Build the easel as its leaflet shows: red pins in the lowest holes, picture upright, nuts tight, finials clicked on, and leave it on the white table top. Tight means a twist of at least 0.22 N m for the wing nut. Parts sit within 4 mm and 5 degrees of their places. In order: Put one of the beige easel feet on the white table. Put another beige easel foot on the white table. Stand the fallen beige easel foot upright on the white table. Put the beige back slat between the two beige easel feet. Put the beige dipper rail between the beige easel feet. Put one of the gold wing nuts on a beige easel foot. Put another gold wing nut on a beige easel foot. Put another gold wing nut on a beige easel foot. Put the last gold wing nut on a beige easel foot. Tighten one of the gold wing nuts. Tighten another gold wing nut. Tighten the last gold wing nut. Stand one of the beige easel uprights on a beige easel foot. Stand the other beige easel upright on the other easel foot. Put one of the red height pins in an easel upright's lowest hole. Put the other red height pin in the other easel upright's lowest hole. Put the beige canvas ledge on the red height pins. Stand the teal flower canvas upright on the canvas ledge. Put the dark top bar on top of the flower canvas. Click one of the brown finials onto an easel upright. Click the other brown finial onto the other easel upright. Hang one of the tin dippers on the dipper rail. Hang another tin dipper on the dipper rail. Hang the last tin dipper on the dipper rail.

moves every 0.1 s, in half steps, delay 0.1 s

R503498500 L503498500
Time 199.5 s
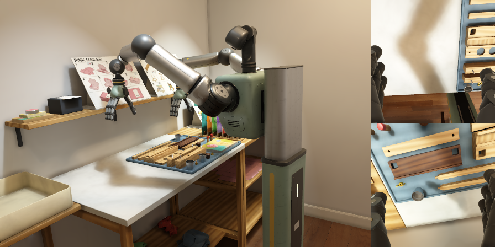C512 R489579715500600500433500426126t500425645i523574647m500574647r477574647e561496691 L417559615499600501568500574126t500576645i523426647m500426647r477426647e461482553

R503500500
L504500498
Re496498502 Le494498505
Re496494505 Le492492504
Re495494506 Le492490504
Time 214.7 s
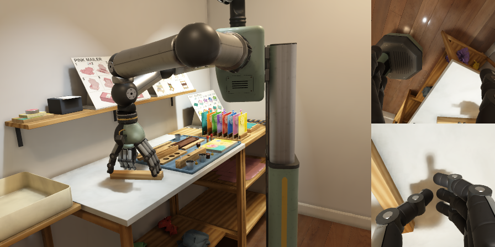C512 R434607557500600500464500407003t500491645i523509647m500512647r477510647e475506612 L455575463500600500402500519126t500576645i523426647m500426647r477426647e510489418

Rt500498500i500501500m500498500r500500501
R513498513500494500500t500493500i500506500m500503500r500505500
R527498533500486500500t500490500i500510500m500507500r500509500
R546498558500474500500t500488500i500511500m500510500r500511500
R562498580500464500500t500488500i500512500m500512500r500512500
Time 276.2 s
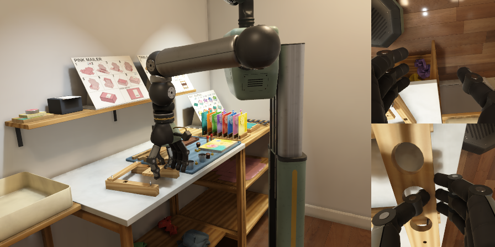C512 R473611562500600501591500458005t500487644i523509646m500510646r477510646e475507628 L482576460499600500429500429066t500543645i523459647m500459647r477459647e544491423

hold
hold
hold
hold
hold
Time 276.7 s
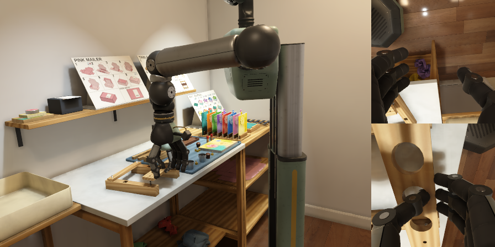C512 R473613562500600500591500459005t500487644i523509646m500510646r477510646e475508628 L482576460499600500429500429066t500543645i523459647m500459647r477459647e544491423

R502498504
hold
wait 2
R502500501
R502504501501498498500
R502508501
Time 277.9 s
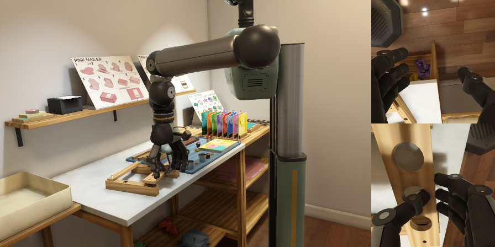C512 R473617562501600501591499459005t500487644i523510646m500510646r477510646e476510627 L482576460499600500429499429066t500543645i523459647m500459647r477459647e544491423

R502510501
R502510501
R503508502
R503508502
R502508501
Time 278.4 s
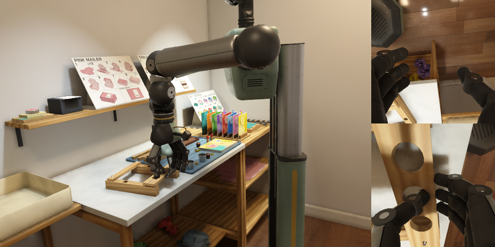C512 R473620562501600501591499459005t500487644i523509646m500510646r477510646e476512626 L482576460499600500429499429066t500543645i523459647m500459647r477459647e544491423

R502504501
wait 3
Rt500515494r500493498
Rt500507497i500496499m500496499r500497499
Rt500499500i500500501m500500501r500500499
Ri500501500m500501500r500501500
hold
Rt500499500i500501499m500501499r500501500
Ri500502500m500502500r500502500
R503500502t500495500i500506500m500506500r500506500
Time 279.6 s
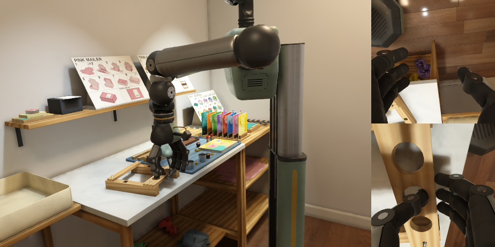C512 R473621562501600501591500459009t500485645i523512646m500512646r477512646e476512626 L482576460499600500429500429066t500543645i523459647m500459647r477459647e544491423

Rt500492500i500508500m500508500r500507500
Rt500494500r500506500
R502498501t500497500
hold
Ri500501500
R502490501
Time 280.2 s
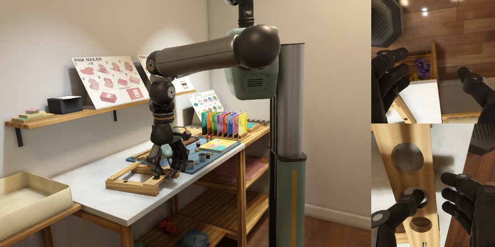C512 R473621562501600501591500459023t500479645i523519647m500520646r477519646e476512626 L482576460499600500429499429066t500543645i523459647m500459647r477459647e544491423

R502476501
R502466501
R502462504
R502468504
R502476501
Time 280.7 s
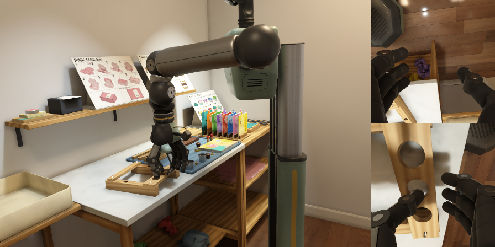C512 R473614562501600501591500459023t500479645i523520647m500520646r477519646e475508628 L482576460499600500429499429066t500543645i523459647m500459647r477459647e544491423

R502486501
hold
hold
R502498501
Rt500496502i500506502m500504502r500506502
Rt500482505i500524504m500518504r500527505
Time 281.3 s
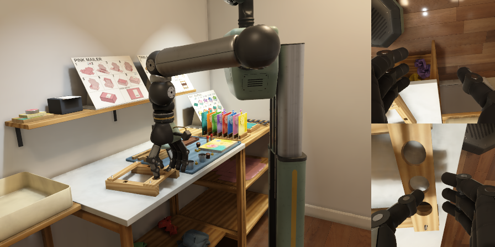C512 R473611562501600501591500459025t500478645i523521647m500521647r477521647e475507628 L482576460499600500429499429066t500543645i523459647m500459647r477459647e544491423

Rt500467505i500552500m500536504r500556498
Rt500455500i500568485m500545499r500563488
Rt500460495i500557479m500537495r500553480
Rt500474494m500521495r500531484
Rt500486496i500514490r500515490
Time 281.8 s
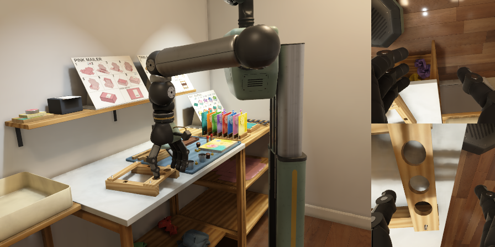C512 R473611562501600501591500459124t500430647i523598633m500571647r477596634e475507628 L482576460499600500429499429066t500543645i523459647m500459647r477459647e544491423

Rr500507495
Rt500498499i500502498m500499500
R511500516500496500500t500504500m500496500
R523500535503492500500t500507500m500493500
R538502562504484501500t500509500m500491500e501490538
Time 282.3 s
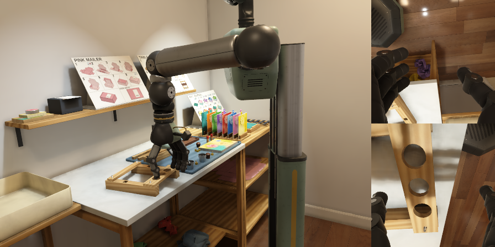C512 R474612564501600501592500461125t500427646i523601631m500570647r477601630e475507629 L482576460499600500429500429066t500543645i523459647m500459647r477459647e544491423

R554502587507478500500t500510499m500490500e502484554
R565502600507474500500t500509499m500490500
R569504608508472499500t500508499m500490499
R569504611508470499500t500506500m500489500
R569502608510470500500t500506500m500489500
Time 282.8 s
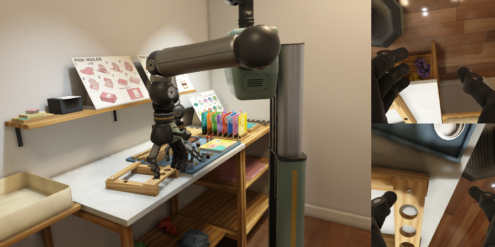C512 R491613592499600508599502486094t500441645i523600632m500553646r477601631e477504648 L482576460499600500429499429066t500543645i523459647m500459647r477459647e544491423

R569502608511470498500t500507500m500489500e515492559
R565502603510472497500t500508500m500488500e519494557
R556512588508478499500t500509500m500488500e519506547
R543528568507482498500t500509500m500488500e517518533
R527534541504488498500t500509500m500489500
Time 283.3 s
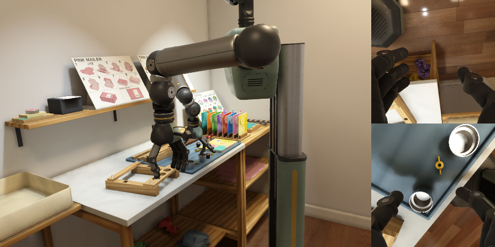C512 R506616617497599516600501510066t500451645i523600632m500535647r477601631e482505662 L482576460499600500429499429066t500543645i523459647m500459647r477459647e544491423

R514532518t500509500m500489500
R505522506t500509500m500488500
R500510503t500509500m500488500
Rt500510500m500489500
Rt500511500m500495500
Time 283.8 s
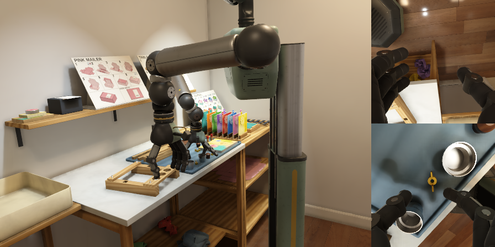C512 R508621620498599516599501512037t500464645i523600632m500518647r477601631e484509663 L482576460499600500429500429066t500543645i523459647m500459647r477459647e544491423

Rt500512500m500496500
Rt500513500
Rt500513500
Rt500504499m500494498
Rt500512495i500500499m500481492r500499501
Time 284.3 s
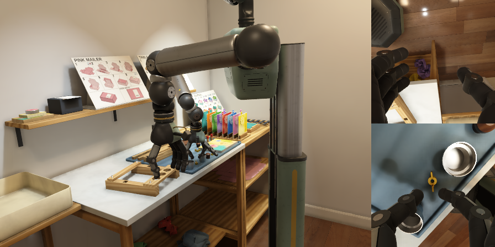C512 R508621620498599516599501512018t500479646i523600632m500514647r477601631e484509663 L482576460499600500429499429066t500543645i523459647m500459647r477459647e544491423

Rt500503499i500503497m500501500r500502498
Rt500505499i500503497m500498500r500501499
Rt500500502m500510504r500502498
hold
Rr500503497
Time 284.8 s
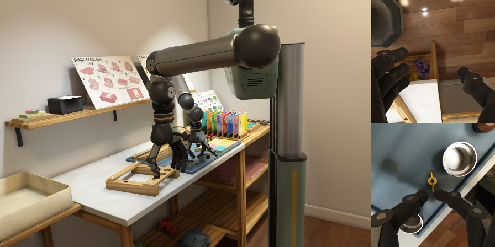C512 R508621620497599516599501512008t500484644i523598633m500511646r477600631e484509663 L482576460499600500429499429066t500543645i523459647m500459647r477459647e544491423

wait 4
R504500501
hold
R502500501
hold
hold
R502518501e509524504
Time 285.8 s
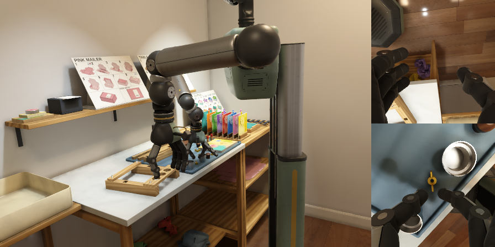C512 R508621619498599516599501512012t500484645i523598633m500514647r477600631e484509663 L482576460499600500429499429066t500543645i523459647m500459647r477459647e544491423

R502538501502498501500e516548509
R503540502
R502528501
R502516501
hold
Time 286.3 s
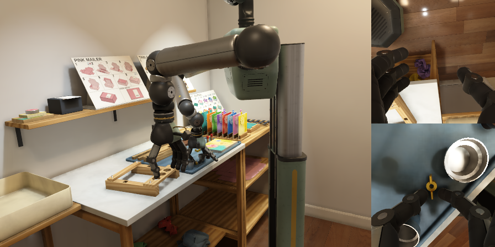C512 R508629619497598517599501513012t500484645i523598633m500514647r477600631e486517664 L482576460499600500429499429066t500543645i523459647m500459647r477459647e544491423

hold
Rt500502500m500498500r500502498
Rt500505500m500495500
Rm500495500
Rt500505500m500494500
Rt500505500m500494500
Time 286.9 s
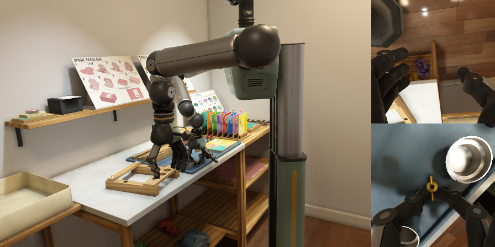C512 R508629619497598517599501513004t500488645i523598633m500509647r477599632e486517664 L482576460499600500429499429066t500543645i523459647m500459647r477459647e544491423

Rt500505500
Rt500502499m500498499
Rt500504498i500503497m500493497r500502498
Rt500507496i500500499m500488494r500499501
Rt500509496i500497503m500487493r500496504
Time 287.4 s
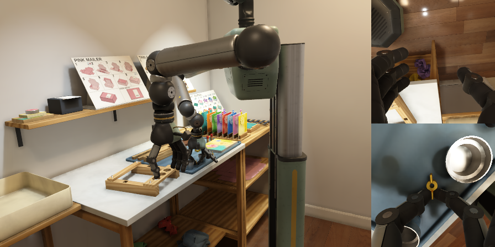C512 R508629619497598517599501513000t500490645i523597634m500506647r477598633e486517664 L482576460499600500429499429066t500543645i523459647m500459647r477459647e544491423

Ri500496503r500494505
Ri500496503m500487494r500494505
R502496501i500496503r500494504
R502478501i500495503
R500454500t500507497i500497502m500489495
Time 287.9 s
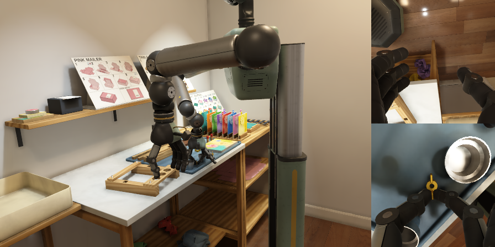C512 R508627619497598517599501513000t500490645i523590639m500506646r477587641e486516664 L482576460499600500429499429066t500543645i523459647m500459647r477459647e544491423

R497434498500498500500t500504498m500493497
R486426492500492500500t500504499m500494498r500506496
R452446471498478499500i500501499r500508495
R419472451497462498500t500505498m500492497
R401484442497454498500t500504498m500493497e480466467
